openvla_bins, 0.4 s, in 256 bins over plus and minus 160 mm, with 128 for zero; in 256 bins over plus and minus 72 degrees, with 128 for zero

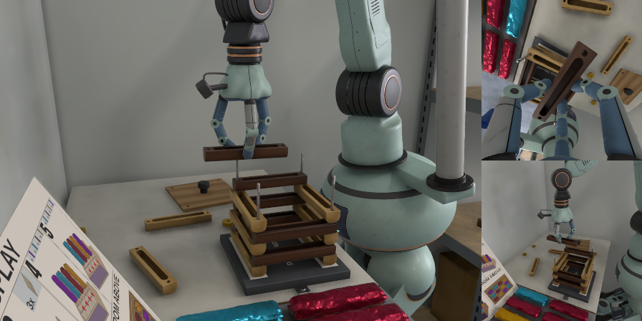R 7 -25 768, 0 95 32, -23 -31 92, 33, tips 0 -26 147, 20 12 145, -20 12 146. Base. Camera 444, 0 -95 -31

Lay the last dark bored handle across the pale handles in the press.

182 140 102 128 125 127 32 128 128 128 128 128 128 128 128 128 128 128 128
